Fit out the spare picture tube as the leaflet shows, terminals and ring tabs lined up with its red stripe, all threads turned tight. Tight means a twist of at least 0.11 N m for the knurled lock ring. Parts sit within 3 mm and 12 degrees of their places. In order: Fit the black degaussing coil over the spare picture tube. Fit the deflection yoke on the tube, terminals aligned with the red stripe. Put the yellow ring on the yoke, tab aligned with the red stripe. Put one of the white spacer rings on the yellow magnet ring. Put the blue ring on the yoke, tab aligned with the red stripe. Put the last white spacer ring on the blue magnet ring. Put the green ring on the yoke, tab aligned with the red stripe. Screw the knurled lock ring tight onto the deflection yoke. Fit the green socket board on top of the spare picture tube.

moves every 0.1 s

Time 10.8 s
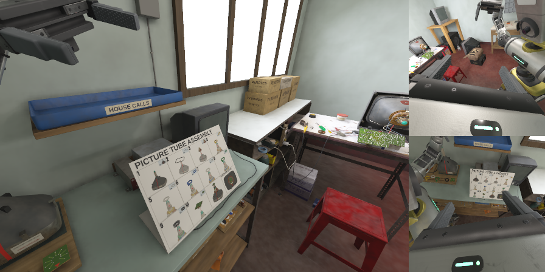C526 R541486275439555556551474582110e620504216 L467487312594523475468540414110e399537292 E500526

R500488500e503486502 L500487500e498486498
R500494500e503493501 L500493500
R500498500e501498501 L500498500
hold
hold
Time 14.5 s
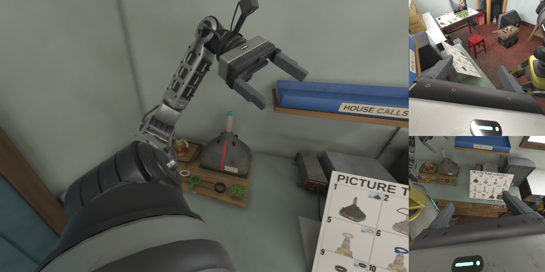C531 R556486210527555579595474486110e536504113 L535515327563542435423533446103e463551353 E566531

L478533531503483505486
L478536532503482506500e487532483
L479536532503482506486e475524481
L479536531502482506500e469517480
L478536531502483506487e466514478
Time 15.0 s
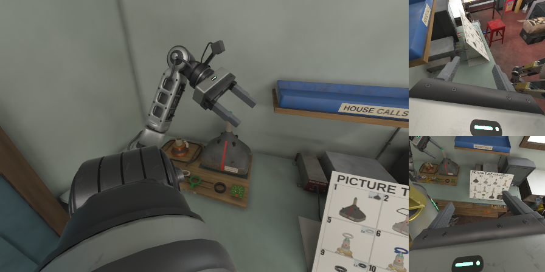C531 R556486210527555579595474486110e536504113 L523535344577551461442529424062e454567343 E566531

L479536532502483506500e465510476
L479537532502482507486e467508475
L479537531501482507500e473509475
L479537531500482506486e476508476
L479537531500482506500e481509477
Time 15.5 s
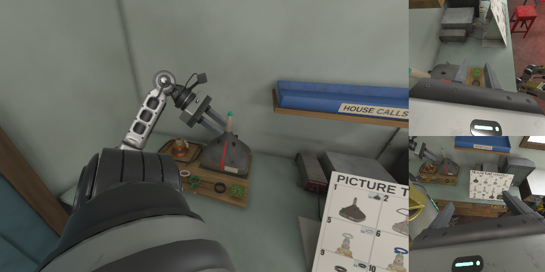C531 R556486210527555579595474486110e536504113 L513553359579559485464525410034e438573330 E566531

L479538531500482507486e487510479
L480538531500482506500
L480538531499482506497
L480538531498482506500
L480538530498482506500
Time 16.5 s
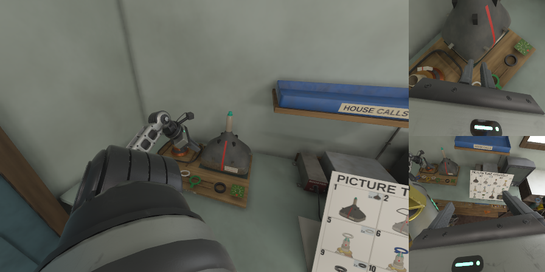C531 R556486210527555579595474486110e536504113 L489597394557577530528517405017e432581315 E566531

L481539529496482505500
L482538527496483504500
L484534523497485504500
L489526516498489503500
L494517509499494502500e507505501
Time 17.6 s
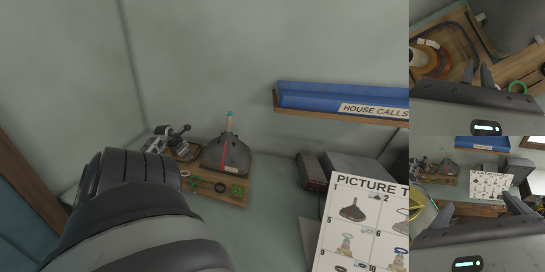C531 R556486210527555579595474486110e536504113 L481616406542582539551514415017e437583317 E566531

L505523499
L504518501
L502511501
hold
hold
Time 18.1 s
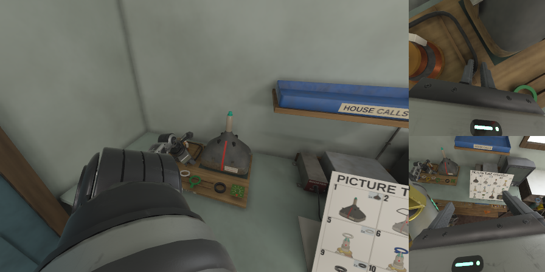C531 R556486210527555579595474486110e536504113 L483625406542582539551514415017e439585316 E566531

L499499500500499500483
hold
hold
L500500500
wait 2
L500491500
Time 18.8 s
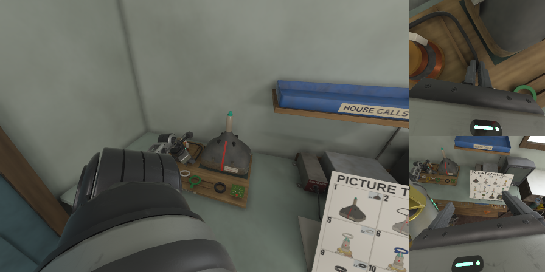C531 R556486210527555579595474486110e536504113 L483625406542582539552514416007e439585316 E566531

L499480500
L498470501
L498464501
L499458500e496491508
L499456500
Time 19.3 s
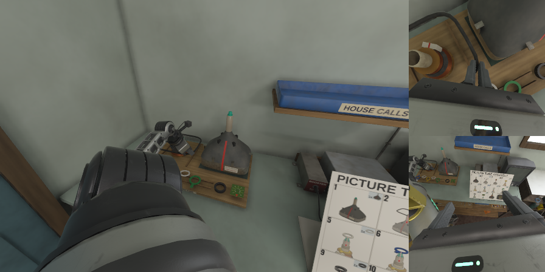C531 R556486210527555579595473486110e536504113 L482609406542582539552514416007e436581318 E566531

L500461501
L500468500
L500476500
L500483500
L500491500
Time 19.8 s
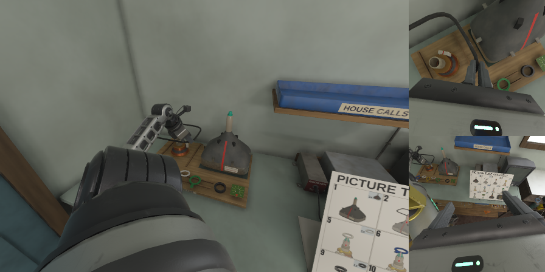C531 R556486210527555579595473486110e536504113 L482593406541582539552514416007e434576323 E566531

hold
hold
hold
hold
L501489500
L502477500
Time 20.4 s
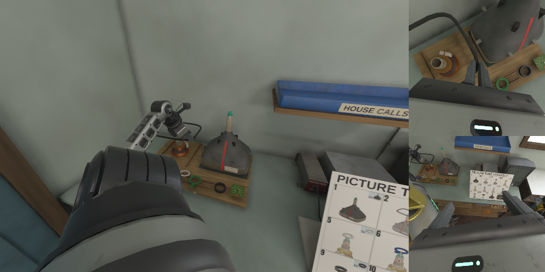C531 R556486210527555579595473486110e536504113 L482591406542582539552513416007e434576324 E566531

L504464499501501500500
L506457497
L512453496
L517454494
L524456492
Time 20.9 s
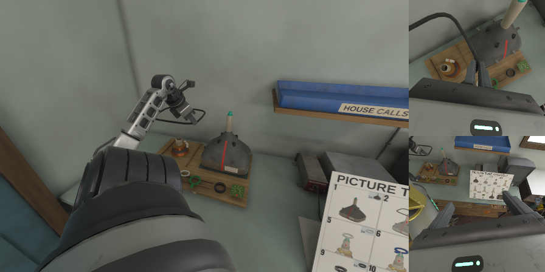C531 R556486210527555579595473486110e536504113 L488567404542582539552514415007e435567332 E566531

L529460490
L535467488501501500500
L539473487
L543479486501501500500
L546485485
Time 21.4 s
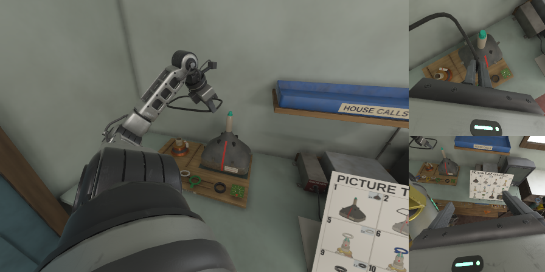C531 R556486210527555579595473486110e536504113 L509551397542582539551514415007e440554343 E566531

L547492485
L547498484501501500500
L547503484
L546508485
L542512486
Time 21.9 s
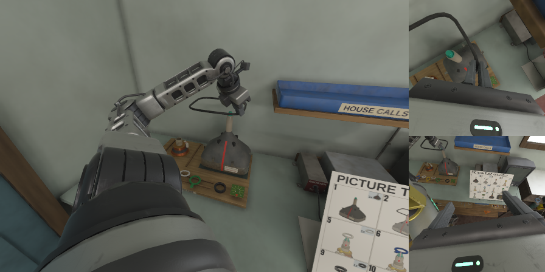C531 R556486210527555579595473486110e536504113 L534553389542582539550515415007e447539350 E566531

L537514487
L527513491501501500500
L517510495
L507505498
hold
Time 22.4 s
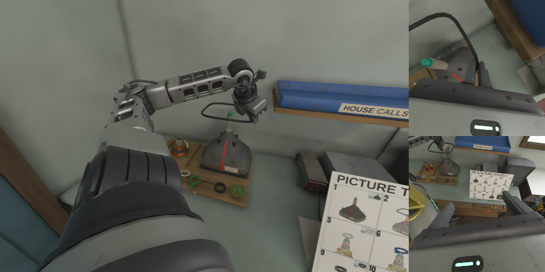C531 R556486210527555579595473486110e536504113 L544558385542582539550515415007e452529352 E566531

hold
hold
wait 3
L490505500
L481512500501499500500
L477520501
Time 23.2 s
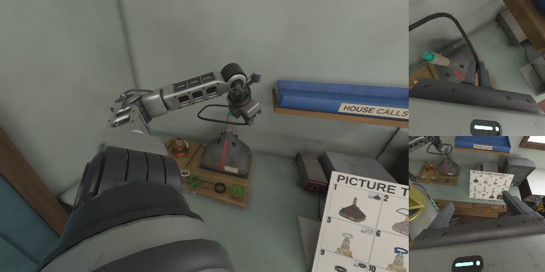C531 R556486210527555579595474486110e536504113 L539561385543581540550516415007e449535351 E566531

L478527501501500500500
L487537500
L497544500e491511493
L506546500
L512545500
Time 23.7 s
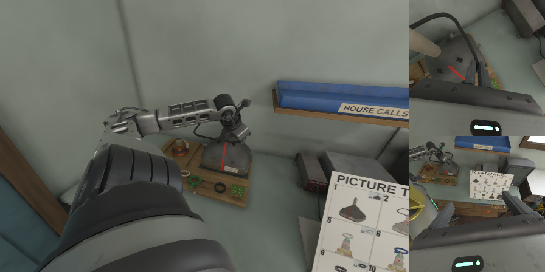C531 R556486210527555579595474486110e536504113 L536583386542581540550516415007e443545347 E566531

L519541499
L522539499
L516537499
L509534500
L504526500
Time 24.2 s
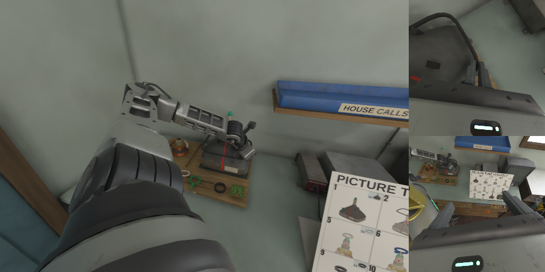C531 R556486210527555579595473486110e536504113 L544602385543581540550516415007e455528354 E566531

L501517499
L500508499
hold
hold
hold
L500500501
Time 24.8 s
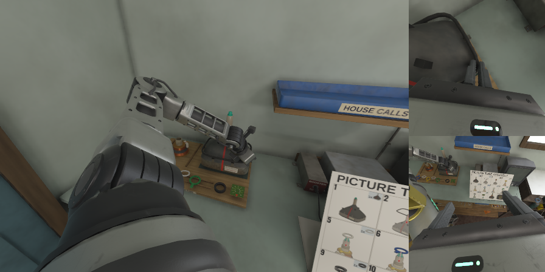C531 R556486210527555579595473486110e536504113 L544606385542581540550516415007e459525355 E566531

L500500502500500501500
hold
L500500501501500501500
hold
hold
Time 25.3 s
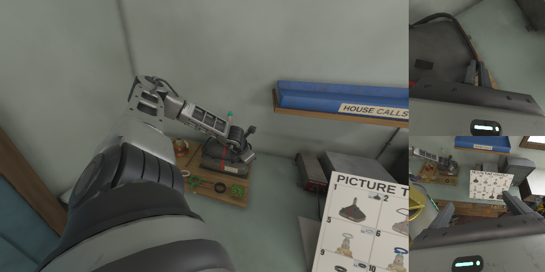C531 R556486210527555579595474486110e536504113 L545606385542581541550517415007e460525355 E566531

L500499501500500500510
L500498501500500500506
L500498500
hold
hold
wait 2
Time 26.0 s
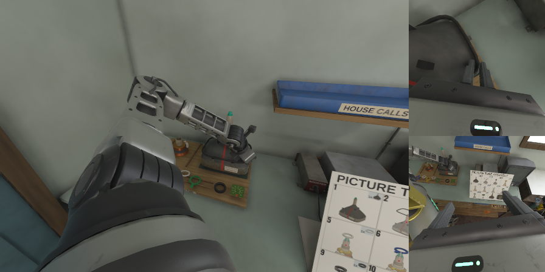C531 R556486210527555579595474486110e536504113 L545606386542581541550517415013e460525355 E566531

hold
L493490498
L485480496500498500500
L474477498499491499500e457558481
L463477505499483498500e463554476
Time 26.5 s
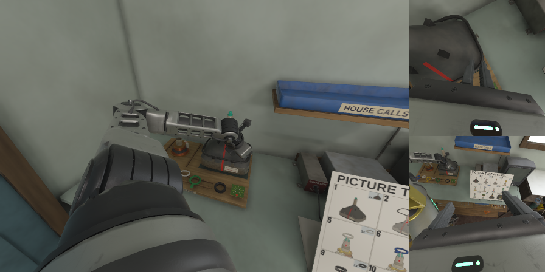C531 R556486210527555579595474486110e536504113 L536598385539581543558515420013e447540350 E566531

L452481515499476498500e471542475
L449485521499472498509
L449490526499470498500
L451493529499470498513
L451495531500470498500
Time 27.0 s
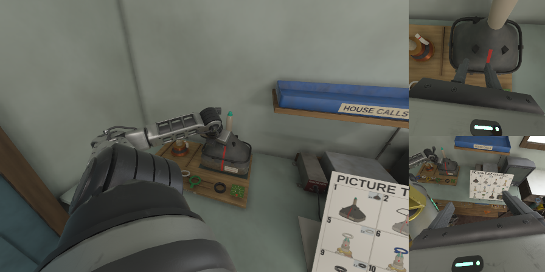C531 R556486210527555579595474486110e536504113 L510591397516581556590510458036e436556339 E566531

L452497532500469497512
L453499533501470497500
L453500534501470498508e501500501
L453502534501470498500e503497504
L455504534501471498500e506495507
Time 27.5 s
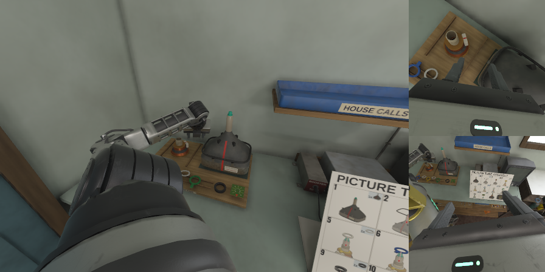C531 R556486210527555579595474486110e536504113 L487591413491581558600506508056e435559338 E566531

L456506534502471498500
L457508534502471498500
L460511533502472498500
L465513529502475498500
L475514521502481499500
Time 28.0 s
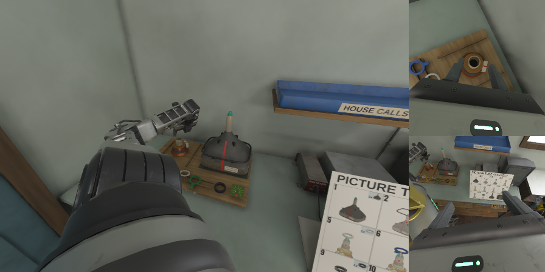C531 R556486210527555579595474486110e536504113 L463598431464581547580501559056e442554344 E566531

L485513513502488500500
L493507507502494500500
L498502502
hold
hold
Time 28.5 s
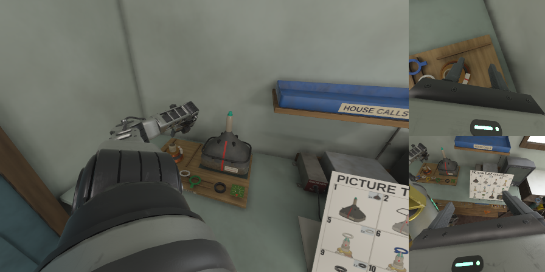C531 R556486210527555579595473486110e536504113 L460600433461580546575500566056e445552346 E566531

hold
hold
L497501489
L492502477499501500500
L487504469
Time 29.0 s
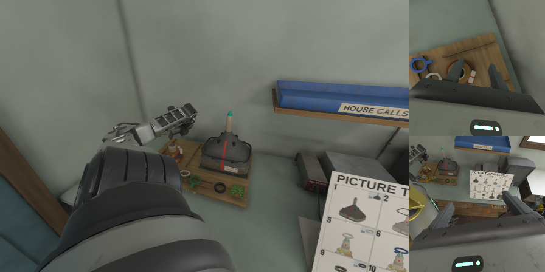C531 R556486210527555579595474486110e536504113 L459601428461580545576500565056e441555343 E566531

L485507468e474513477
L490516478e482504485
L496525490e493501494
L499526497
L499521499
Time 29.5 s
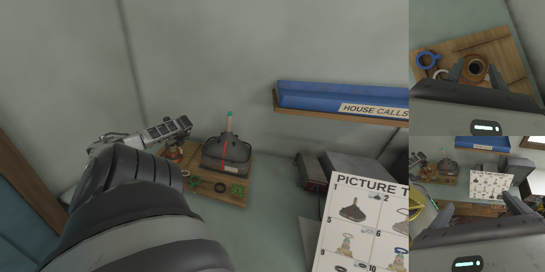C531 R556486210527555579595474486110e536504113 L454611419461580545576500565056e434559336 E566531

L500510500
L501503500
hold
L500500500500500500460
L500500500500500500460
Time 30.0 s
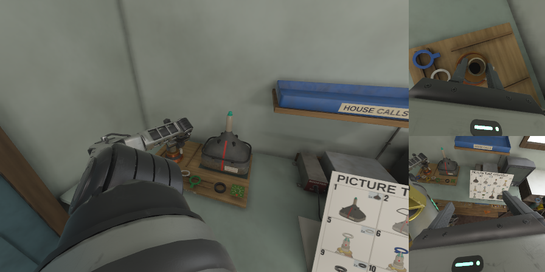C531 R556486210527555579595474486110e536504113 L454613419461580545576500565035e434560336 E566531

L500500500500500500460
hold
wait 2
L502489500500502500500
L506478500500506500500
L511467500500515500500
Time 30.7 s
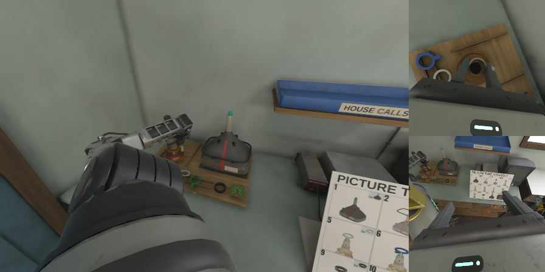C531 R556486210527555579595473486110e536504113 L456607419464580548580500560035e433559335 E566531

L515461499500523500500
L519459498500527500500
L522460498500528500500
L524460498500529500500
L524461498500529500500
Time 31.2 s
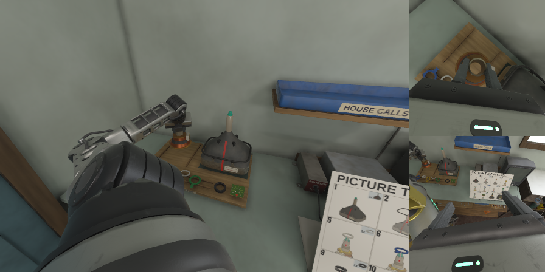C531 R556486210527555579595474486110e536504113 L466587418490581558598500518035e427557331 E566531

L525462498501528501500e503502502
L527462497501528500500e506501505
L528462497500529500500e507495509
L528463497500529500500
L529464496501529500500
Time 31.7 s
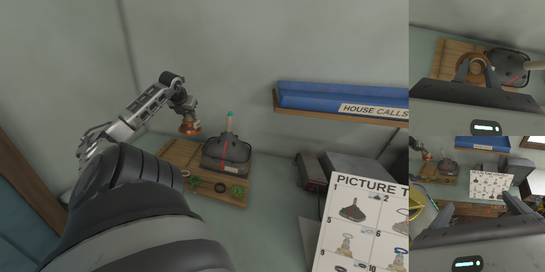C531 R556486210527555579595474486110e536504113 L482565416524580554592500460035e430555335 E566531

L529465496501529500500
L530465495500529500500
L531465495500528500500
L531467495501528500500
L532468495501528500500
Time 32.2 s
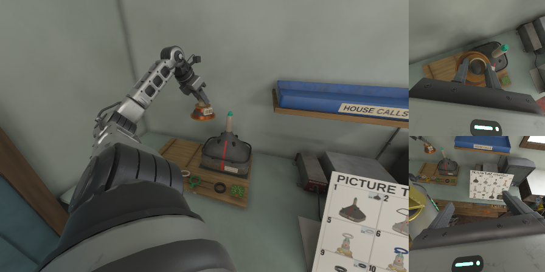C531 R556486210527555579595473486110e536504113 L499547414549580535558500419035e438545344 E566531

L534469495500529500500
L535471494500529500500
L537475494501528500500
L538480494501528500500
L537493494501527500500
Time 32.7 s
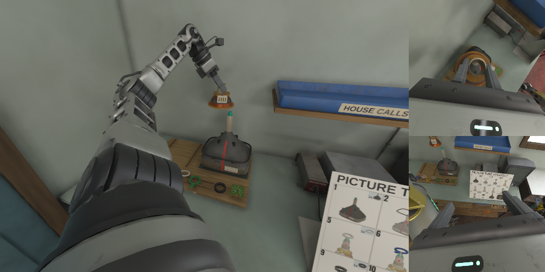C531 R556486210527555579595473486110e536504113 L517535411559580508513500401035e453526353 E566531

L532506495500524500500
L521513497500517500500
L511514498500511500500
L503509499500506500500
hold
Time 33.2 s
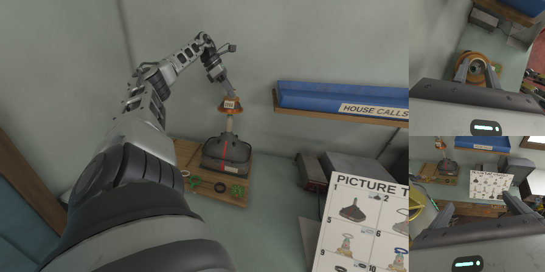C531 R556486210527555579595473486110e536504113 L527540410559580490484500401035e463519354 E566531

hold
hold
hold
L501508499
L501516499500500499500
L500522499
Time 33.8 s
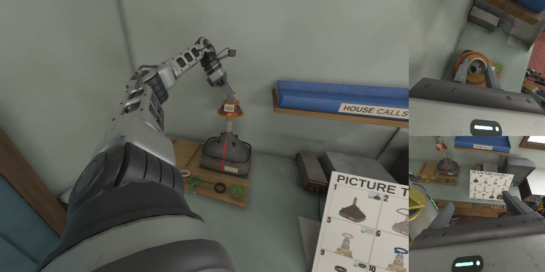C531 R556486210527555579595474486110e536504113 L527543409559580490484500401035e461521355 E566531

L500524500
L500527500
L500530500
L499534500
L500536499
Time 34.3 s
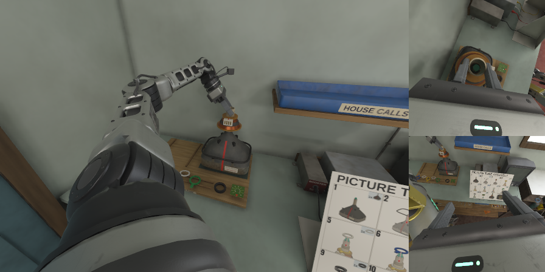C531 R556486210527555579595474486110e536504113 L527561409560580491484500401035e457526354 E566531

L500536499
Re499500500 L500534500e497502499
L500526500e500500500
L500515500
L499507499
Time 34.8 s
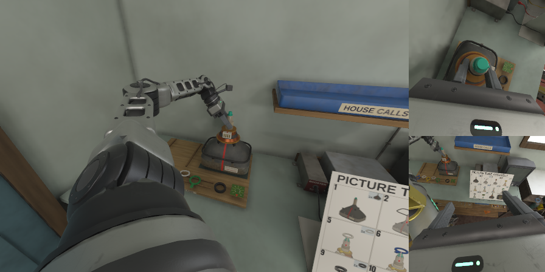C531 R556486210527555579595474486110e536504113 L527575409560580491484500401035e456528354 E566531

hold
hold
L500500500501500501523
hold
L500500500500500500500
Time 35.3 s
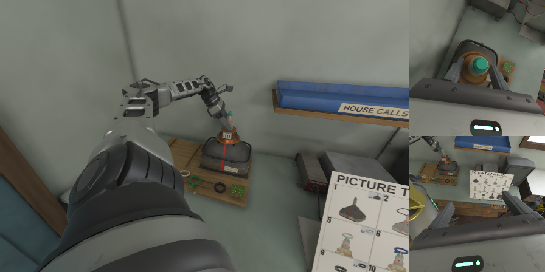C531 R556486210527555579595474486110e536504113 L527575409559580491484501401058e456528354 E566531

hold
hold
hold
L494493501
L485488501500499500500
L470491499500496500500
